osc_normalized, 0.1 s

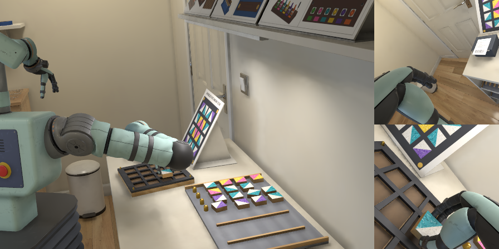R 435 -365 58, 0 0 -100, 56 -83 0, 35, tips 13 15 105, 18 63 105, 3 63 105. L 402 54 379, -1 0 -100, -100 0 1, 81, tips 13 10 103, 18 -89 104, 3 -90 105. Base. Camera -1067 -867 717, 92 25 -29, 24 -97 -8

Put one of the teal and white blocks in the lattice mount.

[0.000, -0.002, -0.026, 0.000, 0.000, 0.007, 0.49, 0.000, 0.000, 0.000, 0.000, 0.000, 0.000, 0.000, 0.000, 0.000, 0.000, 0.000, 0.000, 0.000, 0.000, 0.000, -1.00, 0.000, 0.000, 0.000, 0.000, 0.000, 0.000, 0.000, 0.000, 0.000, 0.000, 0.000, 0.000]
